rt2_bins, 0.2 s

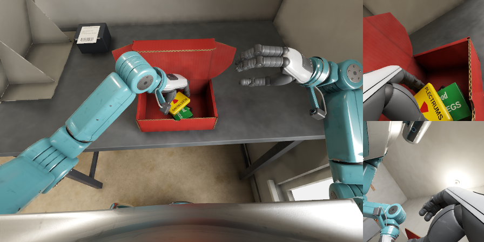R 407 -154 1088, 18 90 -40, -11 43 90, 47, tips 15 16 124, 21 78 125, 4 78 125. L 473 -1 904, 0 0 -100, -71 71 0, 87, tips 15 4 125, 20 -98 127, 4 -98 125. Base. Camera 127 -3 1370, 50 -2 -86, -4 -100 0

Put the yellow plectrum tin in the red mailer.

0 128 128 128 128 128 128 130 128 128 128 128 128 128 128 128 128 128 128 128 128 128 128 0 128 130 128 129 124 127 128 125 128 128 128 128
